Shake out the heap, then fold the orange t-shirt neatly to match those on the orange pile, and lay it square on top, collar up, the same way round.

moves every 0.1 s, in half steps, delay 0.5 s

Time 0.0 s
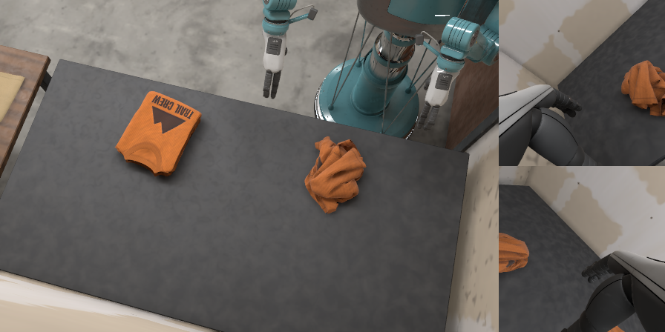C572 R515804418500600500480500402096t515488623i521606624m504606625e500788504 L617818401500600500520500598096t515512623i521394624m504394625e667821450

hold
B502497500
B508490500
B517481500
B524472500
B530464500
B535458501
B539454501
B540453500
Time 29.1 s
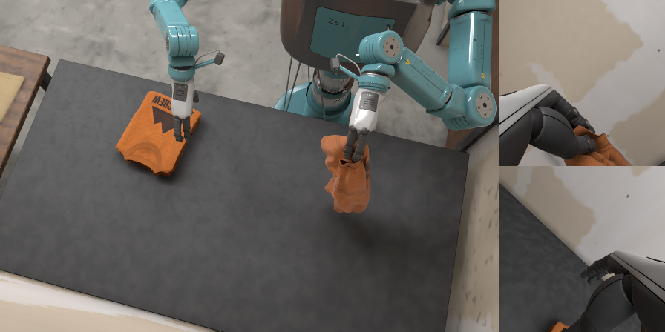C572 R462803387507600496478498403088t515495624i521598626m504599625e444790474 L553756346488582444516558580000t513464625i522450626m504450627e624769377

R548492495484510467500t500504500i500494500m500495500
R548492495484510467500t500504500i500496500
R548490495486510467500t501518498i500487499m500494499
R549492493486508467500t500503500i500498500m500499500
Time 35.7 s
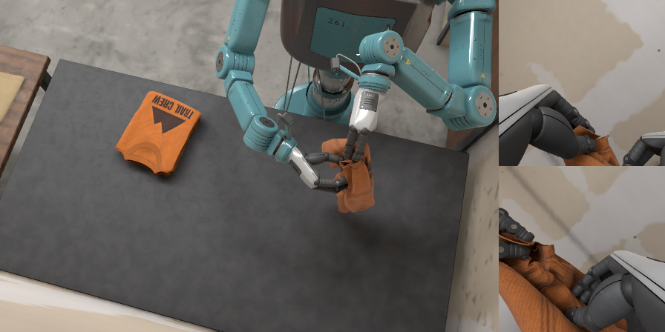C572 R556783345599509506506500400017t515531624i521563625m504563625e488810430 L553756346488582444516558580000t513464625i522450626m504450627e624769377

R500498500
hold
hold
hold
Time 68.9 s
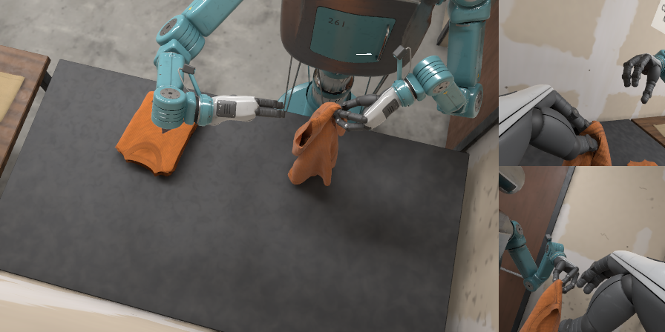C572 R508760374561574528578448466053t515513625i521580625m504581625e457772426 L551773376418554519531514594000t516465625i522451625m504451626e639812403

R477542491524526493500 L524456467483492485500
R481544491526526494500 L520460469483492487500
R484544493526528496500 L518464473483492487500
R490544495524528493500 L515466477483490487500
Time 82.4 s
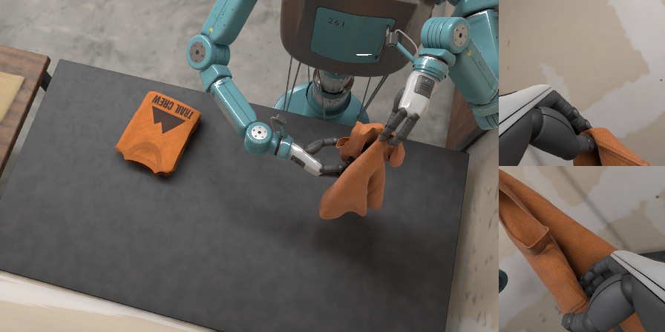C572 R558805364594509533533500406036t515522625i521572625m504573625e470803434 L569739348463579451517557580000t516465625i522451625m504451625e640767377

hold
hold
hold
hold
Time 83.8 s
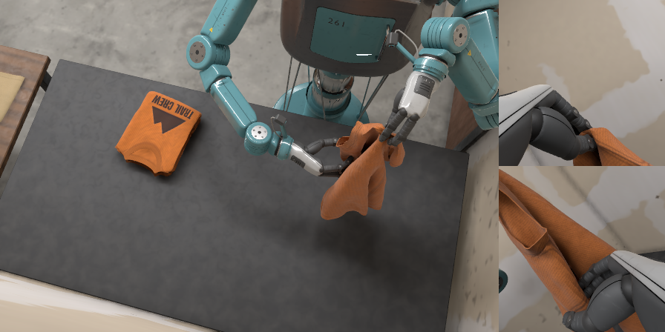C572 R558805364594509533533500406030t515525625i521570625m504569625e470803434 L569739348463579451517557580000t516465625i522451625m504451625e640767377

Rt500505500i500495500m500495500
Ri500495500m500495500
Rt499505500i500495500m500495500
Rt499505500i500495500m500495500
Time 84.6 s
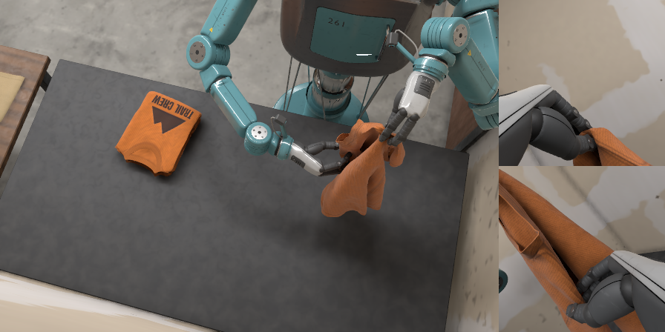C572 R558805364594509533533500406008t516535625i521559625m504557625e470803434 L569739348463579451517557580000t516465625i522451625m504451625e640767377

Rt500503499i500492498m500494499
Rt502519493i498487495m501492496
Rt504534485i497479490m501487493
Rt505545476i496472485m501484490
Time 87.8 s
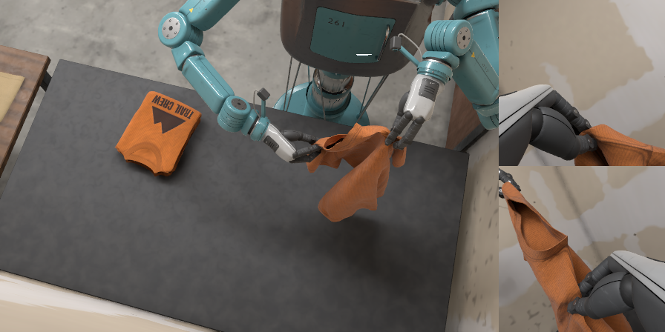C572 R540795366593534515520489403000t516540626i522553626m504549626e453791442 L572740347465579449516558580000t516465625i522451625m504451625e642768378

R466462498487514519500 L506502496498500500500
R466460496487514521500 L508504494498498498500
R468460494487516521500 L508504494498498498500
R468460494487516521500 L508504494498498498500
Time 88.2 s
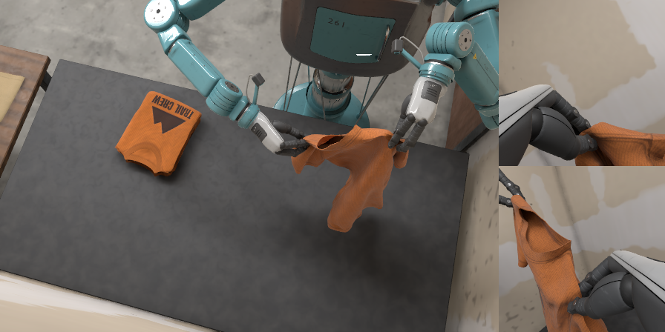C572 R532789366588547504514482403000t516540626i522553626m504549626e446780446 L573740345467579448516559579000t516465625i522451625m504451625e644768378

R470458494487514521500 L508502494498498498500
R474458492487514521500 L508502496498498498500
R477458491487516521500 L506502496498498498500
R481458491487516521500 L506502496
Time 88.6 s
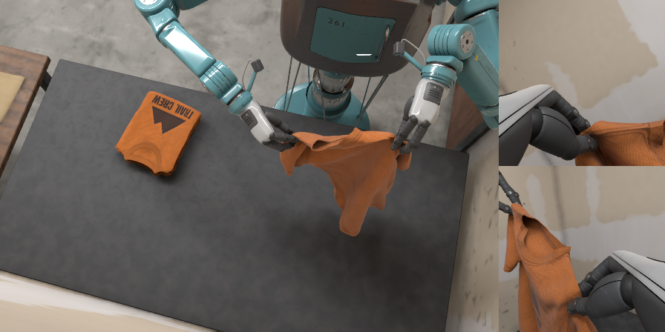C572 R524781364580560489506474404000t516540626i522553626m504549626e441771450 L575741344468578447516560579000t516465625i522451625m504452625e645769379

R484460493487516521500 L506502494498498500500
R488462493487518521500 L506504496496498500500
R492460494489520521500 L506504496
R494460494489520521500 L506502496498500498500
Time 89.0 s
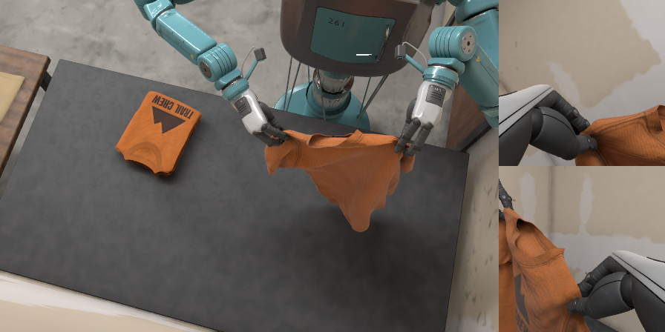C572 R518772362567569474501465406000t516540626i522553626m504549626e440765452 L577742343470578445516561578000t516465625i522451625m504452625e647770379

R494460494489520521500e510478473 L506502496
R494462494491520521500e512472471 L506502496498498498500
R494462494491520521500e514478467 L506502498
R496462494489522521500e516482463 L506502498498500500500
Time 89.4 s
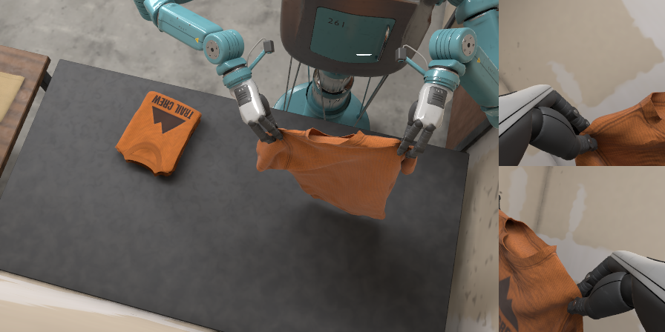C572 R514764360551576459495455411000t516540626i522553626m504548626e440762450 L578742342471577444515562577000t516465625i522451625m504452625e648770380

R496464494489522521500e520480461 L506504496498500500500
R498464494491518517500e522474465 L506502496
R500470494493516516500 L504502498498498500500
R500476496493514514500 L502502500
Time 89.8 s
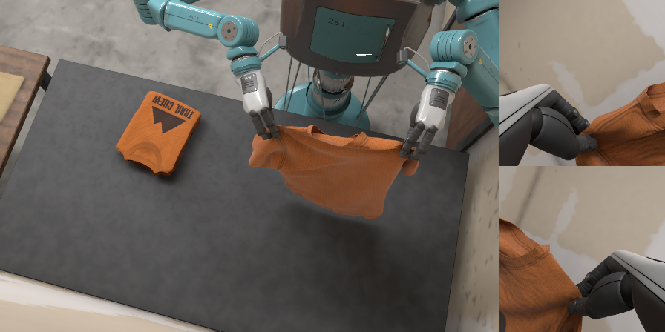C572 R512756358532579447490448415000t516540626i522553626m504548626e442758445 L579743342472577442516563576000t516465625i522451625m504452625e650771381

R500482496495512512500 L502502498498500498500
R500486498495508510500
R500490498498506506500 L502500500
R500494500
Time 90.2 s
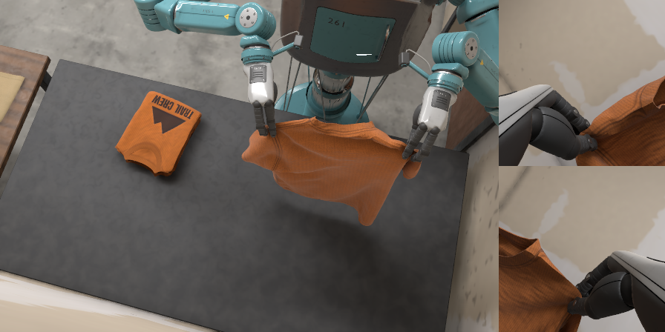C572 R510748357513578438485440421000t516540626i522553626m504548625e446753437 L581743341473576441515564576000t516465625i522451625m504452625e651771381

R500498500
hold
hold
hold
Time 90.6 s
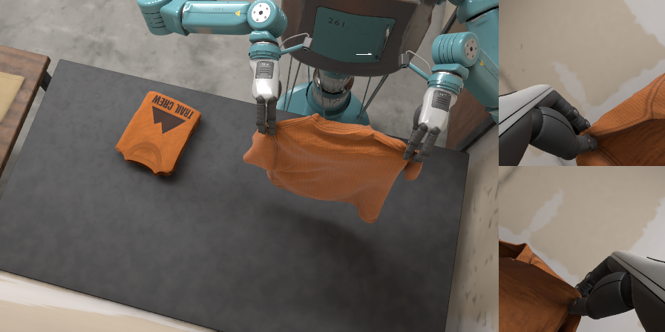C572 R510744356501576435485436425000t516540626i522553626m504548625e449750432 L581743341474576441516564575000t516465625i522451625m504452625e652772382

hold
hold
hold
hold
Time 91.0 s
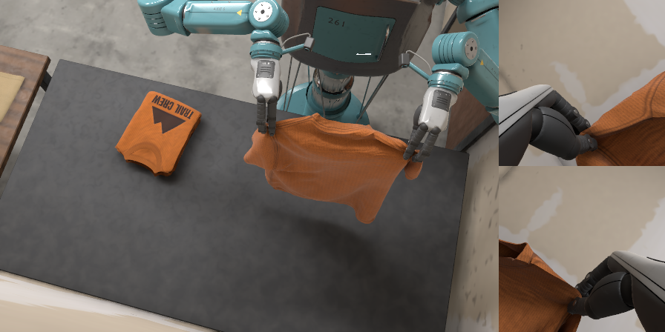C572 R510744356501576435484436425000t516540626i522553626m504548625e450749431 L581743341474576441516564575000t516465625i522451625m504452625e652772382

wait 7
R499430482473492508500 L495432484474506504500
R496372468451486515500e496482508 L490372469449512507500
R495400478461490512500 L493400478462510504500
R495476484490496505500 L495478482490506499500
R488576437528494502500 L488578437525506487500e506516504
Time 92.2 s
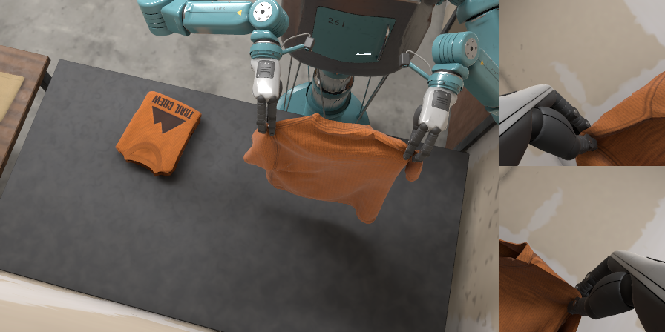C572 R510744356501576435484436425000t516540626i522553626m504548625e450749431 L581743341473576441516564575000t516465625i522451625m504452625e652772382

R480646393554490501500 L478646393547508479500e496526504
R483618413542494501500 L483616415537506484500
R492532467510498501500 L494534468510504495500
R500420506466500504500 L502420506467502508500
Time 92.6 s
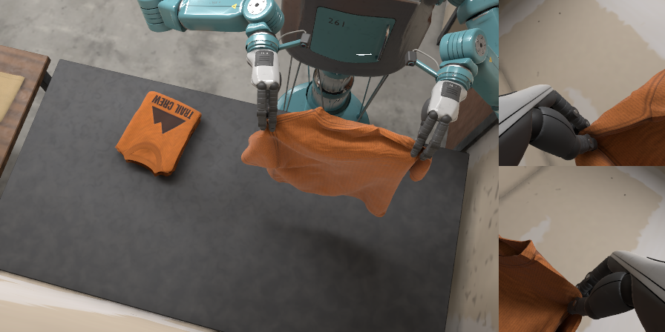C572 R509726351500559420494420441000t516539626i522552626m504548625e449747432 L580726336468560427518580558000t516464625i522451625m504452625e652768380

R501350516437500508500e496482508 L503350516441500516500
R501388510453500507500e498488504 L502386508455498513500
R499472488486500501500e502496498 L497472488486500503500
R488576427522494501500 L484576429519506491500i495527485
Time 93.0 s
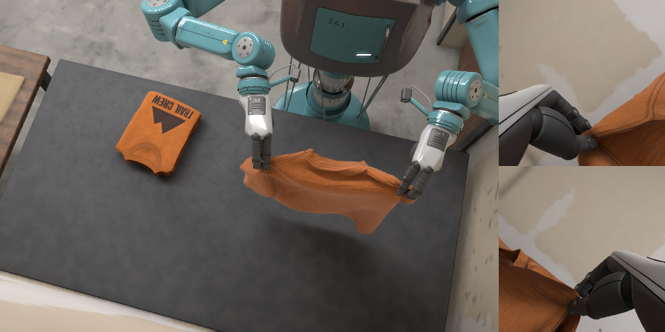C572 R506747335503578437497438422000t516540626i522553626m504548625e452751428 L576747321472578444528562573000t516465625i522451625m504452625e651771381

R477644378546490503500 L475644380541510480500
R478620402538492500500 L482620403533508484500
R489548457512496499500 L493550455512504495500
R493502476484500499500 L495502476488500507500
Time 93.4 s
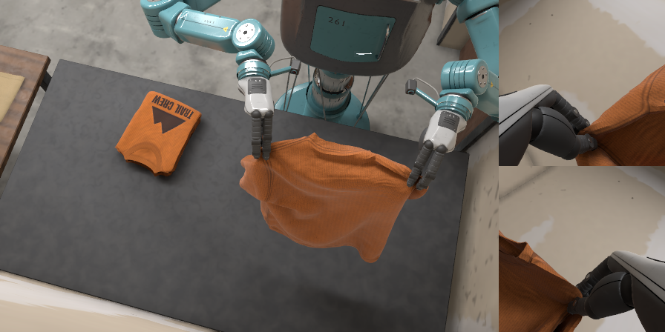C572 R506725337500557418501418443000t516539626i522552626m504548625e451749429 L577725322467558425523582553000t516464625i522451625m504453625e650768380

R492492461466500498500 L492490461469500516500
R489500449468500498500 L491500449471500514500
R489506455478500499500 L493506453481500509500
R493502478488500499500 L497500478490500505500
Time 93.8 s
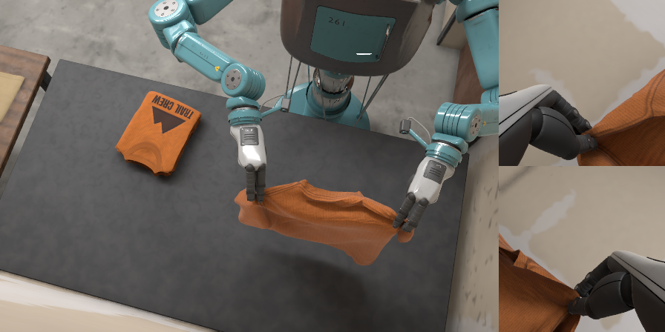C572 R503746319503573432504432427000t516540626i522552626m504548625e456752423 L573747304470574439533568566000t516464625i522451625m504453625e647770380

hold
hold
R500500500
hold
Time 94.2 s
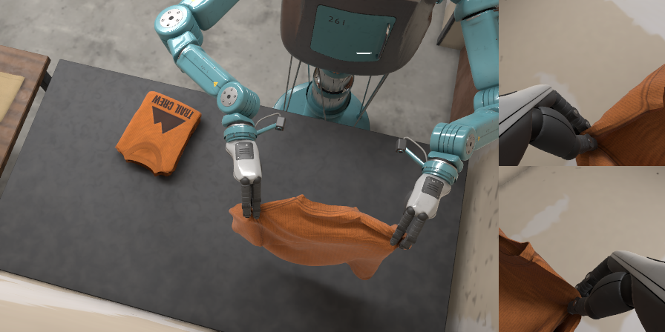C572 R501746311504561421504421439000t516540626i522552626m504548625e459759421 L571746296465562430528579555000t516464625i522451625m504453625e644775381

hold
R500498502
R500498502 L500500500
R500498500
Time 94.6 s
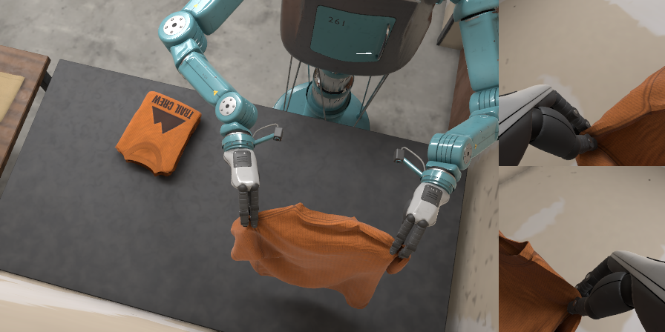C572 R500746308505557418504418443000t516540626i522552626m504548625e460761420 L571746293463557427526582551000t516464625i522451625m504453625e643776381

hold
hold
hold
hold
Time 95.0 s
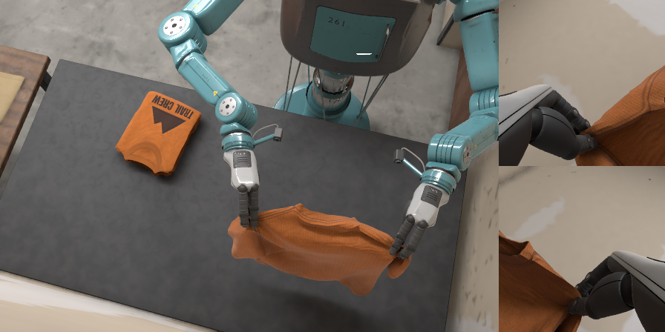C572 R500746308505557418504418443000t516540626i522552626m504548625e460761420 L571746293463558427526582551000t516464625i522451625m504453625e643776381

hold
hold
hold
hold
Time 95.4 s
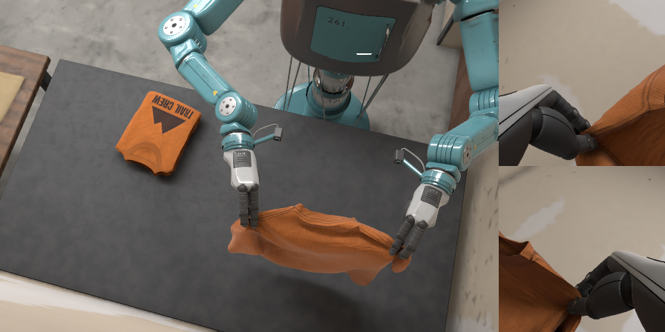C572 R500746308505557418504418443000t516540626i522552626m504548625e460761420 L571746293463558427526582552000t516464625i522451625m504453625e643776381

hold
hold
hold
hold
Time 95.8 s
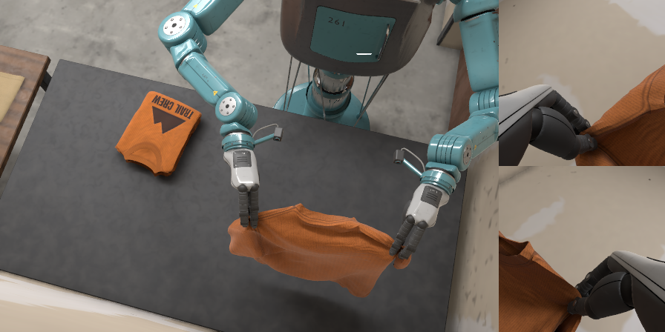C572 R500746308505557418504418443000t516540626i522552626m504548625e460761420 L571746293463558427526582552000t516464625i522451625m504453625e643776381

hold
hold
hold
hold
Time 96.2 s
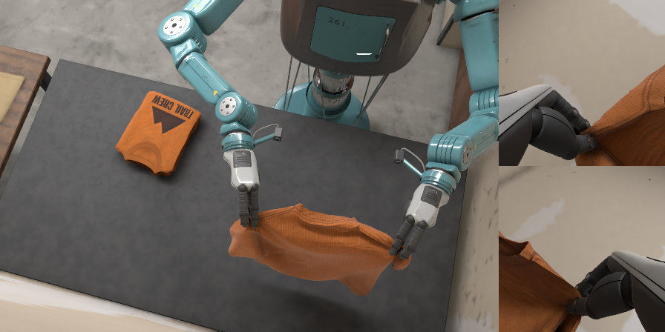C572 R500746308505557418504418443000t516540626i522552626m504548625e460761420 L571746293463558427526582552000t516464625i522451625m504453625e643776381

hold
hold
hold
hold
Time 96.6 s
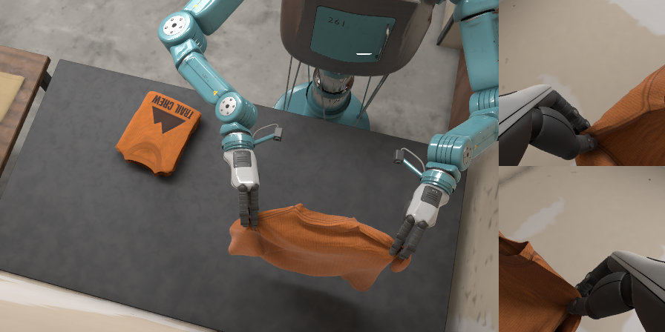C572 R500746308505557418504418443000t516540626i522552626m504548625e460761420 L571746293463558427526582552000t516464625i522451625m504453625e643776381

hold
hold
hold
hold
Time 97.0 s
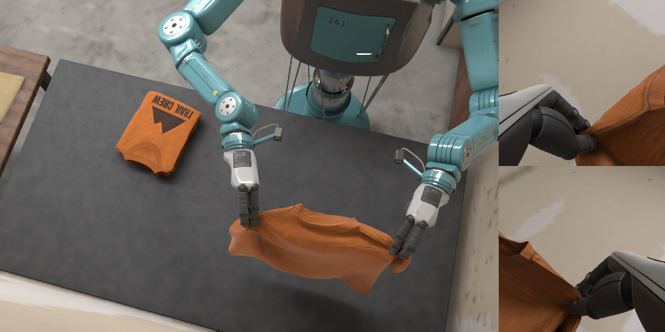C572 R500746308505557418504418443000t516540626i522552626m504548625e460761420 L571746293463558427526582552000t516464625i522451625m504453625e643776381

hold
hold
hold
hold
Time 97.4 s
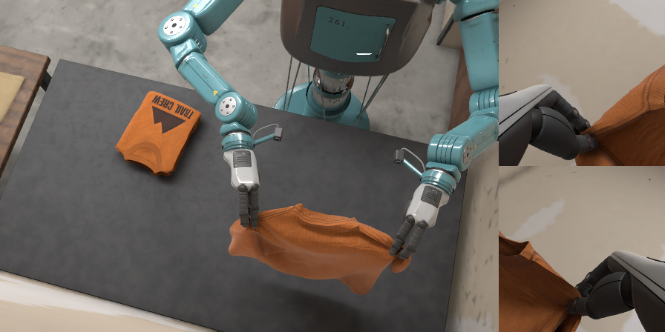C572 R500746308505557418504418443000t516540626i522552626m504548625e460761420 L571746293463558427526582552000t516464625i522451625m504453625e643776381

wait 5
R497502486498502500500 L497500486498498502500
R494504470498504500500 L494502470496496502500
R489508455496506500500e525500477 L489508453494494502500
R487512447494506500500 L487512445494494502500
R489518447492508500500 L489516449494494504500
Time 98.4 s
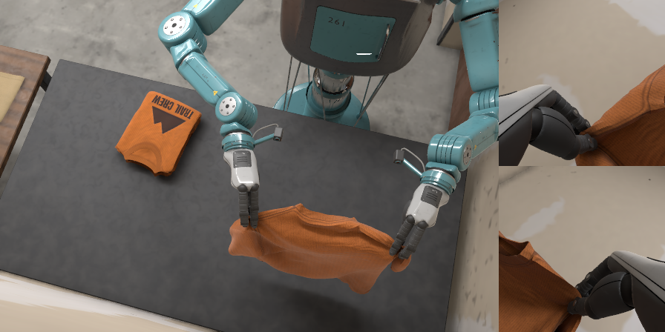C572 R500746308505557418504418443000t516540626i522552626m504548625e460761420 L571746293463558427526582552000t516464625i522451625m504453625e643776381

R491522455492508500500 L491520455492492504500
R494528466494506500500 L492526465492492504500
R494532474494506500500 L494530474494494502500
R495542480 L495542480
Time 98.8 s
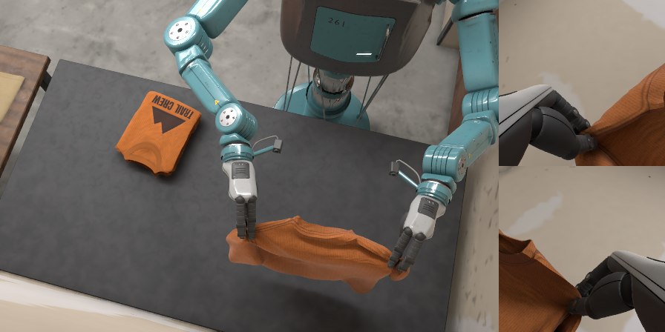C572 R498747301502555417502417445000t516540626i522552626m504548625e463761417 L569747285465555424523584550000t516464625i522451625m504453625e638776380

R497550484 L497550486
R498550492500500500500 L498550492
R500548500502498500500 L500548500502502500500
R503544512504496500500 L503544514504504498500
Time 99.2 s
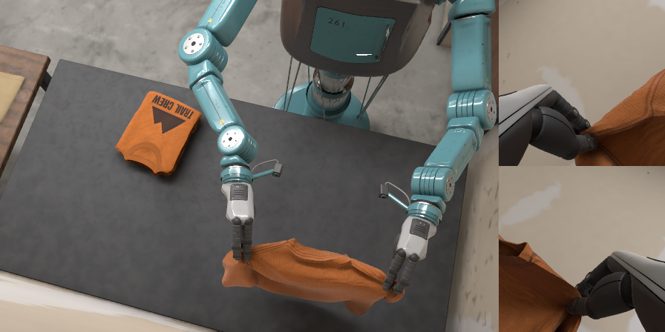C572 R496753291498551414499414449000t516540626i522552626m504548625e474767411 L567753276468550420519587546000t516464625i522451625m504453625e628778379

R505538524506496500500 L506538526506504498500e535524510
R506534536506496500500 L510536537506504498500
R509534545506496500500e460516532 L511534543506504498500
R509534549506494500500 L509534547506506496500
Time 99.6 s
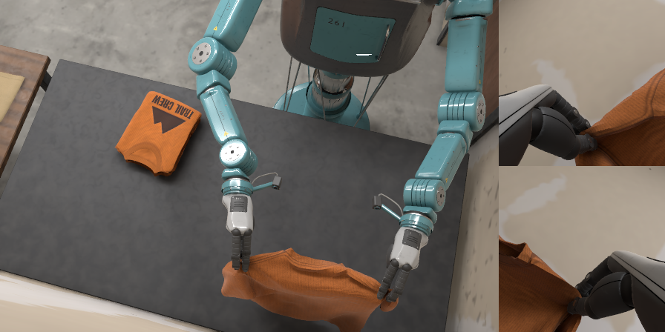C572 R496763289498551414499414449000t516540626i522552626m504548625e477774411 L567763274467550420519586547000t516464625i522451625m504453625e625782381

R509532549506494500500 L509532549504506496500
R507534545506496500500 L509534547504506498500
R507534543506496500500 L510534541506504498500
R508534541508496500500 L510532539506504496500
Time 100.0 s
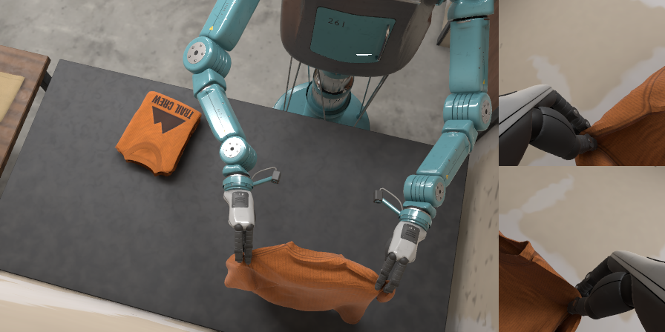C572 R497770295500554416500416446000t516540626i522552626m504548625e473778414 L568771280466554423521584549000t516464625i522451625m504453625e631787383

R508534539508496500500 L508534539506504496500
R508532539506496500500 L508534539506504496500
R508534539506496500500 L508534539506504496500
R508532539506496500500 L508532539506504496500
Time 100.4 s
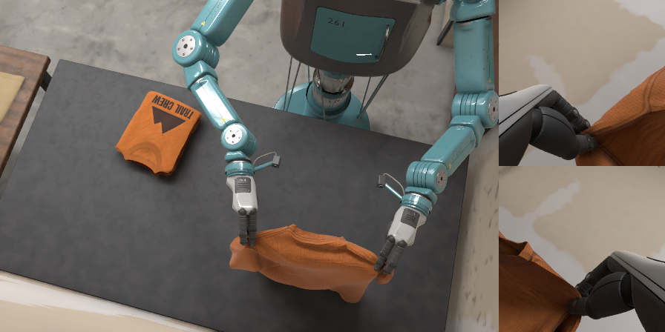C572 R499778305503557418502418443000t516540626i522552626m504548625e465781422 L570778290464557426525582551000t516464625i522451625m504453625e640794388

R508532541508496500500 L508532539506504496500
R510534541508496500500 L508532541506504498500
R508534539506496500500e482504525 L510534541506504498500
R508534539506496500500 L510534539506504496500
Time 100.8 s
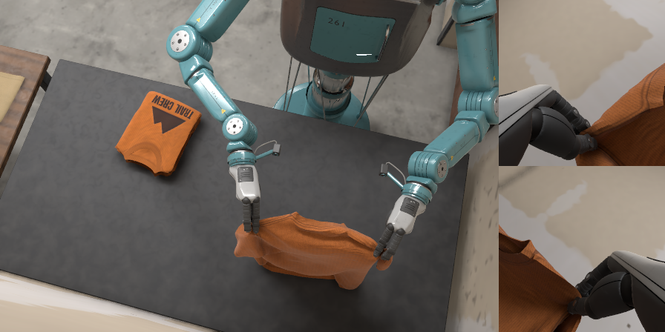C572 R501785313505561421504421439000t516540626i522552626m504548625e461785428 L572785298464561430528579554000t516464625i522451625m504453625e646798392

R508532539506496500500 L508534537
R508534539506496500500 L508534537504502496500
R508534539506498500500 L508534539506504496500
R508534539506498500500 L508534539506504496500
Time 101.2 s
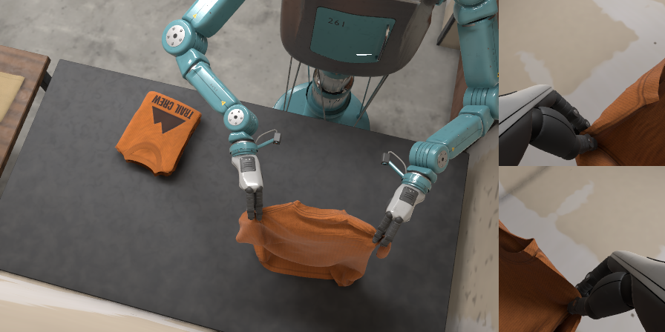C572 R503794323507566425507424435000t516540626i522553626m504548625e456787435 L574793308463565434532576557000t516464625i522451625m504453624e653803398

R508536539506496500500 L508536539506502496500
R508536537506496500500 L508536537504502498500
R508534537506498500500 L508534537504504498500e523506525
R508534539506498500500 L508534537504504496500e525502524
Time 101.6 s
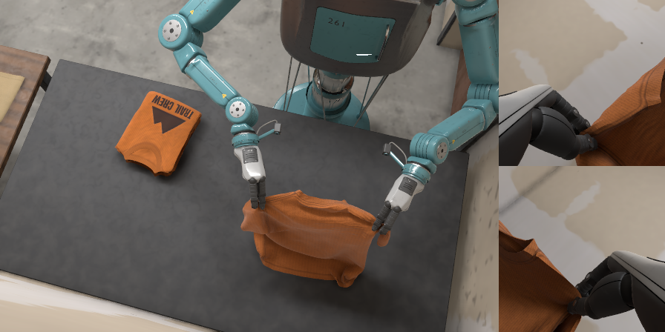C572 R505800331508568427508427432000t516540626i522553626m504548625e454789439 L576800316463568437534573559000t516464625i522451625m504453624e656805403

R508536539508496502500 L508536537506502496500
R508536537508496502500 L508536539506502496500
R508534537506498500500 L508536537506504496500
R506532532504498500500e493504520 L506532532
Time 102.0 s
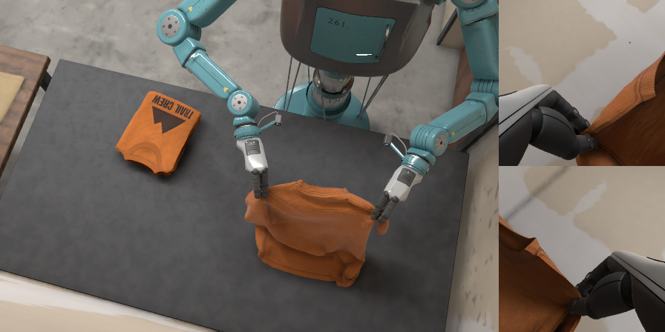C572 R506808339510571431510430429000t516540626i522553626m504548625e452791445 L577808324463571440537570561000t516464625i522451625m504453624e660808409

R506526526504498500500 L504526526504502498500
R503518518504498500500 L503518518
R501514514 L503514512502502498500
R502508508
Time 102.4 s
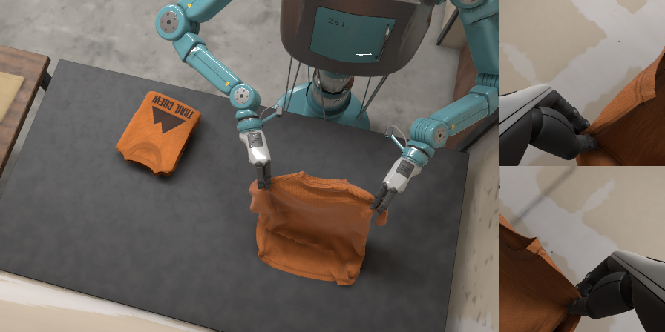C572 R508815347510575434512434426000t516540626i522553626m504548625e451793450 L579815332464574444540567563000t516464625i522451625m504453624e665809414

hold
L500500502
hold
L500500500
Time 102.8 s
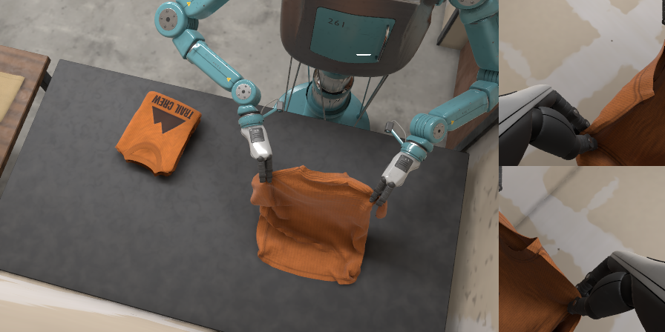C572 R509820352511576436513436425000t516540626i522553626m504548625e450794454 L580820337464576446542565563000t516464625i522451625m504453624e667811419

hold
hold
R500502500
hold
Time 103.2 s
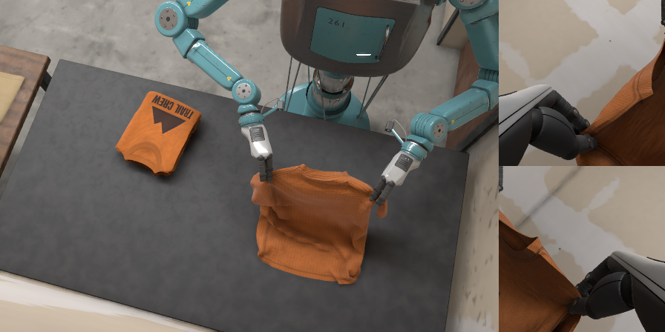C572 R509821353511577437513436425000t516540626i522553626m504548625e450794454 L580821338464576446543565563000t516464625i522451625m504453624e668811419

hold
hold
hold
hold
hold
